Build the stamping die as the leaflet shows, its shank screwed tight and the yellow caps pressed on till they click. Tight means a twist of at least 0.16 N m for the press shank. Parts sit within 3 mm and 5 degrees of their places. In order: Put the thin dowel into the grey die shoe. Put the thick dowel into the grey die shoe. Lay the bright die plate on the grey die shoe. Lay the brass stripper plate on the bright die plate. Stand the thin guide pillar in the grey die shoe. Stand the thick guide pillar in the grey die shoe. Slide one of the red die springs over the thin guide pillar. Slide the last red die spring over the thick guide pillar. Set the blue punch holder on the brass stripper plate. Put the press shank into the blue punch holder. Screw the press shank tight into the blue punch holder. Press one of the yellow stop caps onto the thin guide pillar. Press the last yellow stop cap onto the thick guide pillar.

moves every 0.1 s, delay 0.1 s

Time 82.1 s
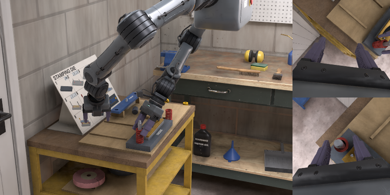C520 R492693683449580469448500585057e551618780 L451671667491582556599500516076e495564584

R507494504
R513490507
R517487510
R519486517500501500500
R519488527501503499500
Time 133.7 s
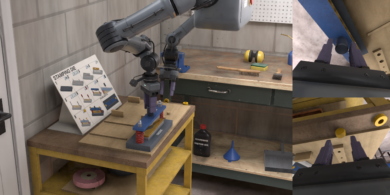C520 R525701823487593465594500465046e585582840 L504679713500600501448499585042e470585652

L500500500500449500500e501502499
L500499500500451500500e499499501
L501500500500459500500
L500500500500470500500
L500500500500485500500
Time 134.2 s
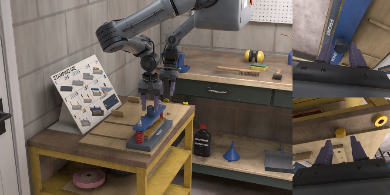C520 R525701823487593465594500465046e585582840 L504679713500600500401499511042e470585652

hold
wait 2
L500500500500500500460
L500500500500500500460
L500500500500500500460
hold
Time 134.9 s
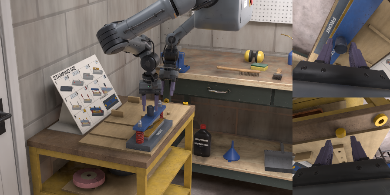C520 R525701823487593465594500465046e585582840 L504679713499600500400499498042e470586652

L500500500500500500469
hold
L499500500500505500500
L499500500500518500500e497493503
L500500500500531500500
